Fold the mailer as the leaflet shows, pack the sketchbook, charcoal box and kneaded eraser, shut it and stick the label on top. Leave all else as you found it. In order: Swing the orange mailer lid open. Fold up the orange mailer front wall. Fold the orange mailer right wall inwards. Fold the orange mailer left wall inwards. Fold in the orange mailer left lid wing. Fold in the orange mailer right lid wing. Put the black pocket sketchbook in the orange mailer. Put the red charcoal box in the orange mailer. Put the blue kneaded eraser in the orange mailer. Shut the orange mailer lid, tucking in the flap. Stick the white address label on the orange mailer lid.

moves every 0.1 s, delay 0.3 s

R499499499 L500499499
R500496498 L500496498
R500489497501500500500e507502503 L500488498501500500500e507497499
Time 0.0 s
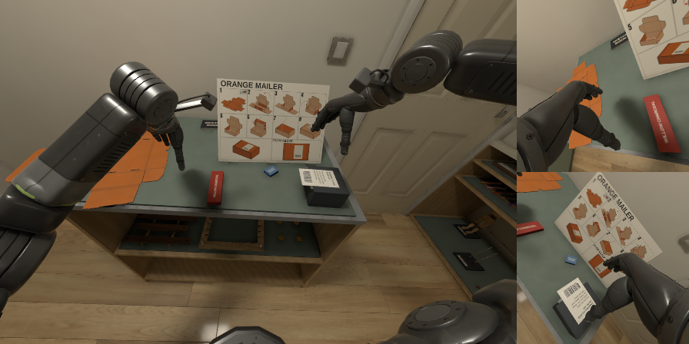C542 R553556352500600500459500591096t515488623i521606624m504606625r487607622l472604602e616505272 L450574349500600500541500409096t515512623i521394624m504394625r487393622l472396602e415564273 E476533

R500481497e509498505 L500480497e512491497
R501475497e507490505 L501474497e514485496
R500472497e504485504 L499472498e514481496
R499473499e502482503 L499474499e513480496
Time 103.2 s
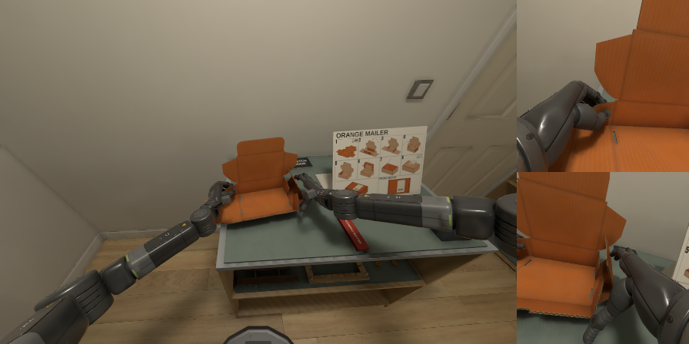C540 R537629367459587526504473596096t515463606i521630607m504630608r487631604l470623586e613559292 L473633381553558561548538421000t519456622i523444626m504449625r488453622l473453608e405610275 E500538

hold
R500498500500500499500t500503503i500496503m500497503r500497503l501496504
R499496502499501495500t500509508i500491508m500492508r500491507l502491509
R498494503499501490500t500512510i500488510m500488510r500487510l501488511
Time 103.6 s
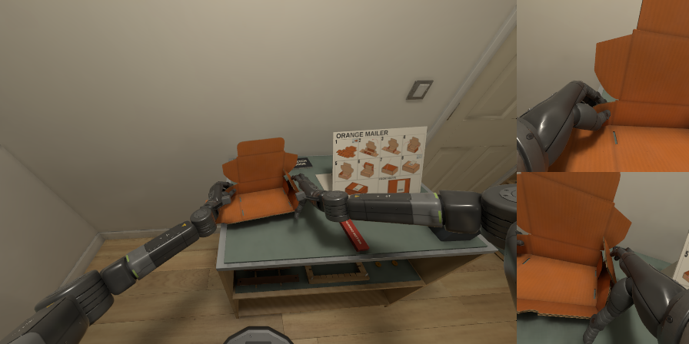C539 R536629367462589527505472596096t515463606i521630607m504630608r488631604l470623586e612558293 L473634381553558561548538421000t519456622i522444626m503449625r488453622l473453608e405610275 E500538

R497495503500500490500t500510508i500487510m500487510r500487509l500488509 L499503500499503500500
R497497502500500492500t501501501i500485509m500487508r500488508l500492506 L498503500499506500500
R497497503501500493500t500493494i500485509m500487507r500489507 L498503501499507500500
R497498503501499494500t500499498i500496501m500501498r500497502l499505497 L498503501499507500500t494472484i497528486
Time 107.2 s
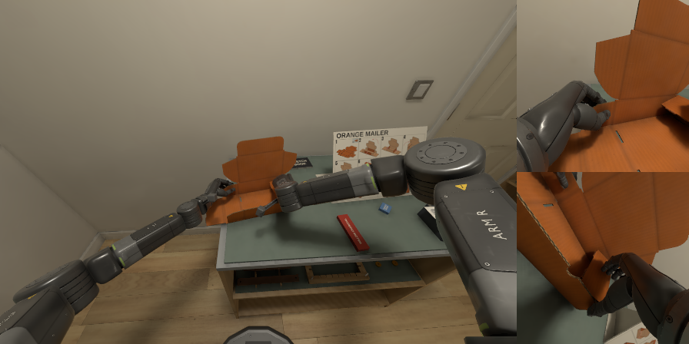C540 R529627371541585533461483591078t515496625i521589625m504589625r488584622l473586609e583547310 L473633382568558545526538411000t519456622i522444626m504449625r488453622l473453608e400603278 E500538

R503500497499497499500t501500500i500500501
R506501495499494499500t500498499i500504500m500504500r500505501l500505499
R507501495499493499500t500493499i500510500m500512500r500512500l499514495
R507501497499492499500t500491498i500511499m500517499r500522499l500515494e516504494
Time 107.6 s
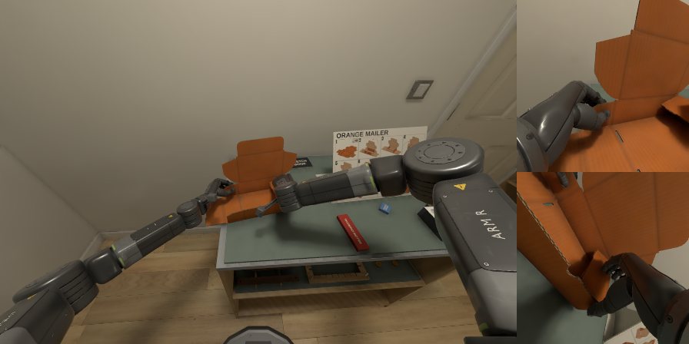C540 R529627371541585533461483590078t515496625i521589625m504589625r488584622l473586609e583547310 L473633382568558545526538411000t519456622i522444626m504449625r488453622l473453608e399603278 E500538

R508501499499489498500i500512498l500512494e520506492
R510501501499485498500i501509498e520502491
R510500503499483497500i501507498m500502500l500503499e518497491
R508499504499484497500l499502499e519499490
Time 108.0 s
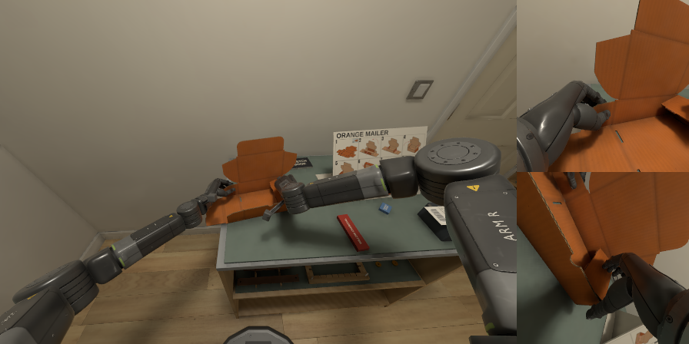C539 R532628369538585537450485585096t515489623i521601625m504603625r488602622l472600604e590548307 L473633382567558545526538411000t519456622i522444626m504449625r488453622l473453608e400603278 E500538

R507498506499484498500e518503490
R507499506499483498500i501499500
R507499506500483498500i501498501
R506499506500483498500
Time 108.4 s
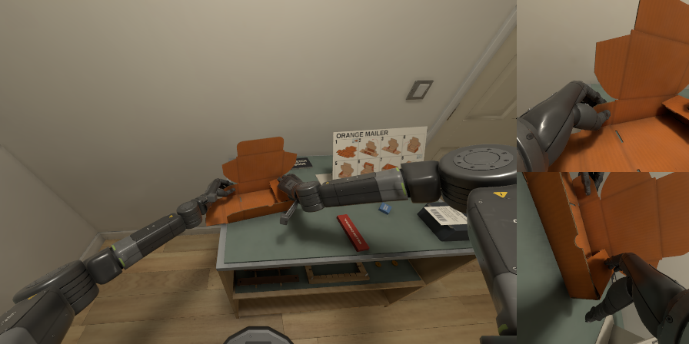C539 R535628371532584544432488572096t515487623i521610622m504607625r488607621l472605602e596548304 L472634382567558545526538411000t519456622i522444626m504449625r488453622l473453608e399603278 E500538

R505499507499483497500i500497501
R504499507499483497500i500496502 Lt494473485
R504499507500483498500i501496502
R504499508500483498500i501496502
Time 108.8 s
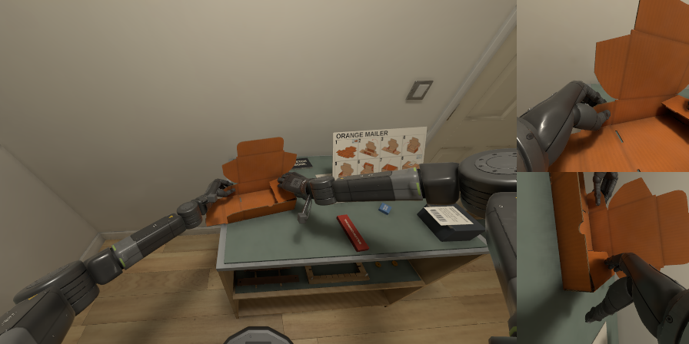C539 R537628375521583551414491550096t515487623i521610622m504607625r488607621l472605601e601545301 L472634382567558545526538411000t519456622i522444626m504449625r488453622l473453608e399603278 E500538

R504499508500483498500i501495502
R503499508500483498500
R503499508500482498500
R502499509500482499500i501496502e489503506
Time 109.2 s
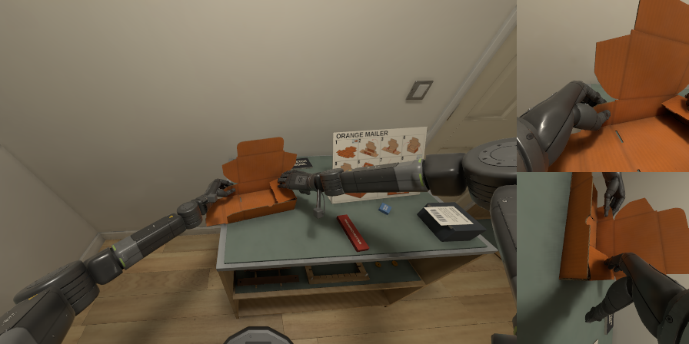C539 R538628378510583556404494526096t515487623i521608623m504607625r488607621l472605601e599540302 L472634382567558545526538411000t519456622i522444626m504449625r488453622l473453608e399603278 E500538

R501499509500483499500e491508506
R500499509500483498500e491513507
R500499509500482498500i501496501e490516507
R500500508500483499500e488516507
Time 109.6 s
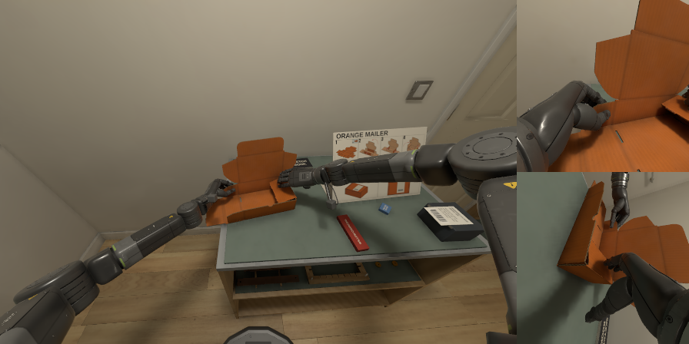C539 R539627382498582557400496502096t515487623i521607624m504607625r488607621l472605601e595540304 L473634382567558545526538411000t519456622i522444626m504449625r488453622l473453608e400603278 E500538

R500500504500490499500e492511505
hold
Ri500497501
hold
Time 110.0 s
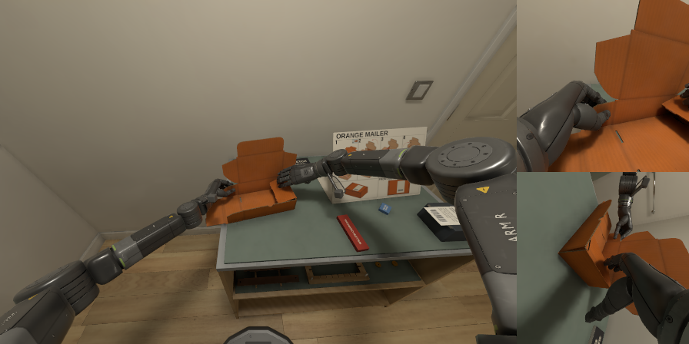C539 R538627386483583554403498474096t515487623i521607624m504607625r488607621l472605601e590547307 L472634382567558545526538411000t519456622i522444626m504449625r488453622l473453608e399603278 E500538

R500500499500500500500t500502501m500498501r500498500l500500501
R498501499t500504502m500495501r500496500l500498502
R496502499501499500500r500494500
R494502499t500503501m500495500r500494500l501496502e500505500
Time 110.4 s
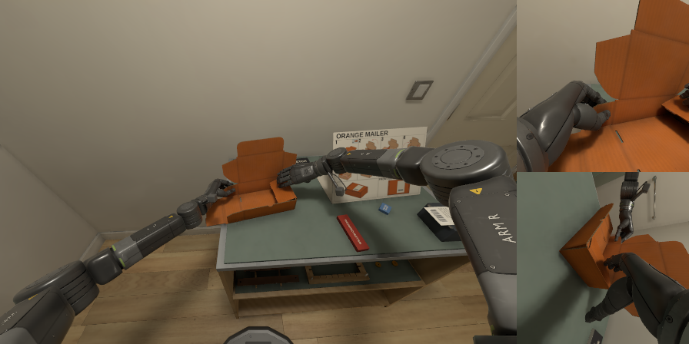C539 R538627386483583554404498473096t515487623i521607624m504607625r488607621l472605601e590547307 L472634382567558545526538411000t519456622i522444626m504449625r488453622l473453608e399603278 E500538

R494502499501498499500t500505501m500496500r500494500e501506499
R494502499501498499500t500505501m500496500r500494500l500499500e500506500 L500503499
R494502499t500504500i501504499m500496500r500494500l500501500e500506500
R494502498502499500500t500503500m500496500r499494500l500502499
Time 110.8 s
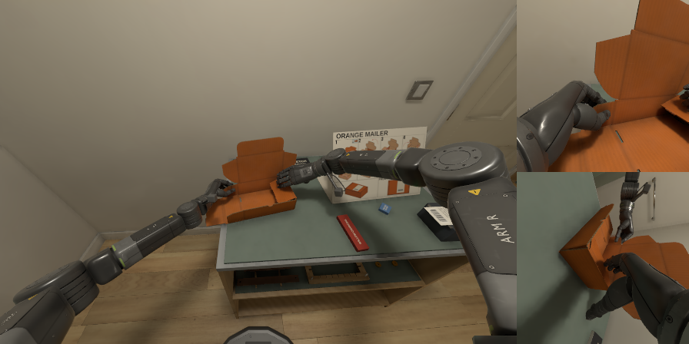C539 R536628386482582554404498472096t515491624i520604624m504601626r488600621l472602604e591549307 L472634382567558545526538411000t519456622i522444626m504449625r488453622l473453608e399603278 E500538

R494502498t500503499m500496499r499494501
R494501499502498500500t500503500m500495500r500494501
R495501499t500504500m500495500r500494500
R495502499501499499500t500505500m500495500
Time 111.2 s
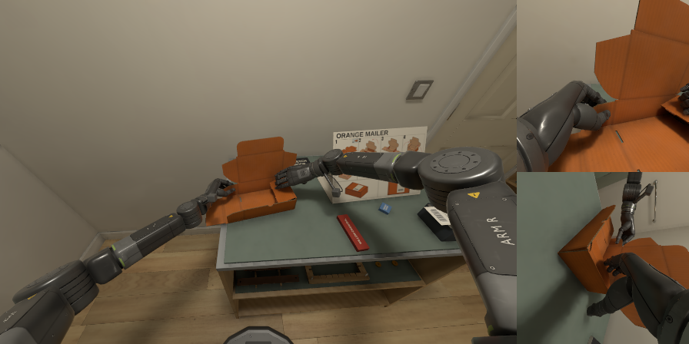C540 R534629385481581555405498470090t515497625i521609623m504596625r487592621l472602603e591551307 L472634382567558545526538411000t519456622i522444626m504449625r488453622l473453608e399603278 E500538

R494502498501499499500m500495500r500495500
R494503498501499500500t500504500m500495500r500495500
R495503499502499500500t499504500m500495500r500495500
R498504500503499500500t500504500m501495500r500495500l500503498
